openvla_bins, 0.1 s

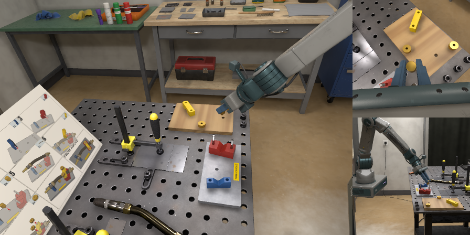R 158 -32 808, -38 32 87, 73 -47 50, 18. Base. Camera 626, -8 -78 -62

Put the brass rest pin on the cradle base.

124 139 115 127 126 126 0 128 128 128
